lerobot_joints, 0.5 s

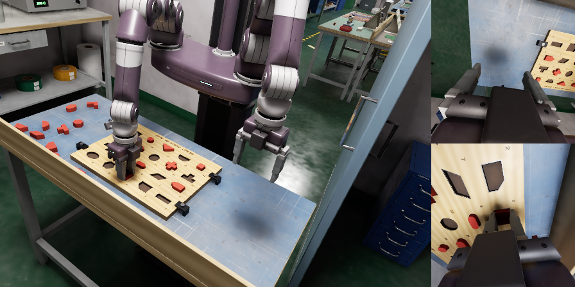R joints -26 67 5 91 -1 17 -64, 435 -3 32, 0 -1 -100, 100 1 0, 29. L joints 32 27 10 112 0 30 -32, 371 381 235, 1 0 -100, 0 -100 0, 94. Torso joints 796. Base. Camera 953 564 682, -74 -38 -55, -54 83 15
{"right_j1.pos": -26.4, "right_j2.pos": 67.3, "right_j3.pos": 5.2, "right_j4.pos": 90.8, "right_j5.pos": -0.5, "right_j6.pos": 17.0, "right_j7.pos": -63.6, "right_grip.pos": 31, "left_j1.pos": 31.8, "left_j2.pos": 27.0, "left_j3.pos": 10.5, "left_j4.pos": 112.2, "left_j5.pos": 0.4, "left_j6.pos": 29.8, "left_j7.pos": -32.1, "left_grip.pos": 100, "t1.pos": 796.2, "forward.pos": 0.0, "left.pos": 0.0, "turn_left.pos": 0.0}

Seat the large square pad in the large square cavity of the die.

{"right_j1.pos": -26.4, "right_j2.pos": 65.6, "right_j3.pos": 5.3, "right_j4.pos": 92.1, "right_j5.pos": -0.8, "right_j6.pos": 17.4, "right_j7.pos": -63.4, "right_grip.pos": 45, "left_j1.pos": 31.8, "left_j2.pos": 26.9, "left_j3.pos": 10.5, "left_j4.pos": 112.3, "left_j5.pos": 0.4, "left_j6.pos": 29.8, "left_j7.pos": -32.1, "left_grip.pos": 100, "t1.pos": 796.1, "forward.pos": -0.2, "left.pos": 0.0, "turn_left.pos": 0.0}
